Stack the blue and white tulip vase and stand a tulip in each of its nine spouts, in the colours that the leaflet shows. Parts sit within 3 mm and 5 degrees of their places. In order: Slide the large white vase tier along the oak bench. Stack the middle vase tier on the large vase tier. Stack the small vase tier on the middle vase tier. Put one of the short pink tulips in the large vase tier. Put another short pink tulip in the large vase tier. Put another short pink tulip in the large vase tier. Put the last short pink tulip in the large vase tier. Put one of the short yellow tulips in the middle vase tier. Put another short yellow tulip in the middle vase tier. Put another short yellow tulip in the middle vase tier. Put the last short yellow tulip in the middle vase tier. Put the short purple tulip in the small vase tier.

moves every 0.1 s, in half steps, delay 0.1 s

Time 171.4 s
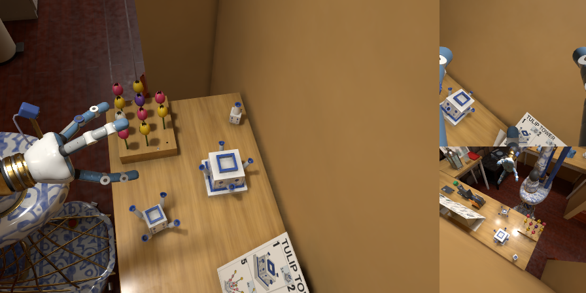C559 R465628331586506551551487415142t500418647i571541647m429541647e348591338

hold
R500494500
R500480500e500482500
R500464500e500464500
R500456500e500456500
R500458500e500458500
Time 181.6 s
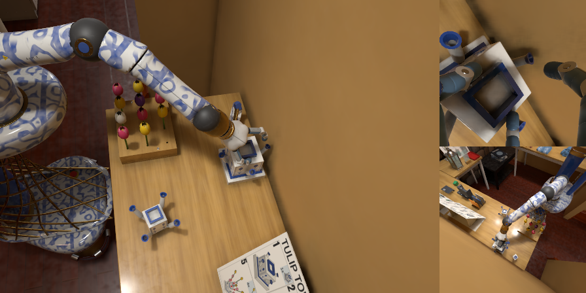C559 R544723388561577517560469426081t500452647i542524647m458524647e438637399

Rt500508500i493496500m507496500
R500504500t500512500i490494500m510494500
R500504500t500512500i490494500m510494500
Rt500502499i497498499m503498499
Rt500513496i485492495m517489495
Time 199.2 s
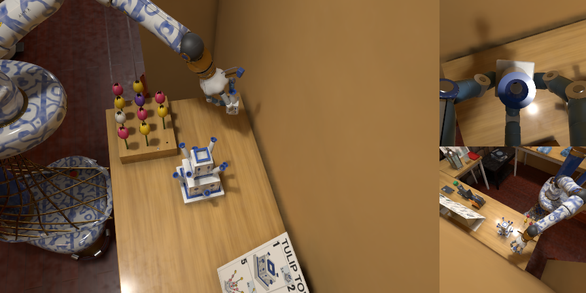C559 R523707418550586499454526415028t500473645i523517645m490506640e420620436

R470426429499486502500
R468436421501486503500i476473482m512494492
R465452417501484503500
R462464411499484502500
R462472411499486502500e490466447
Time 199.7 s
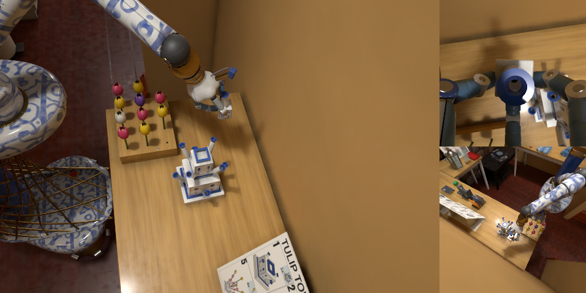C559 R514692397549587506467525409028t500473645i524516646m491506640e414603420

R462478411499486502500
R462480411501486503500
R462482411501488503500t500524488i475473481m511495493
R464492419499488502500
R471504432499488502500
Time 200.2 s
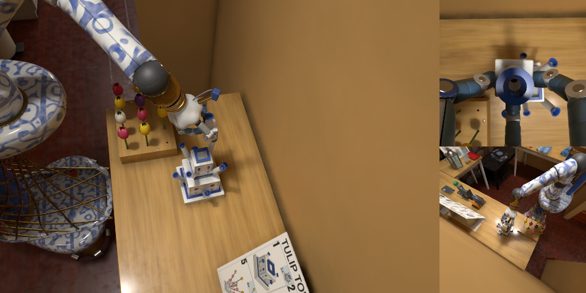C559 R503687373547587512479524405028t500473645i524516646m491506640e412597405

R482520458
R492528482
R496520495500500500500
R500506500t500523489i476472481
hold
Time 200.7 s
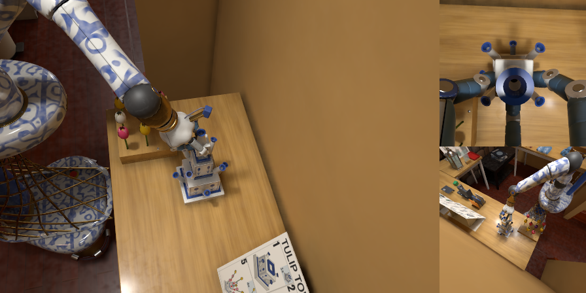C559 R500692367546588514482525405028t500473645i524516646m491506639e414599401

Rm510496494
hold
hold
R500500500499500502500
R502506501500500504500
R504508502499500506500
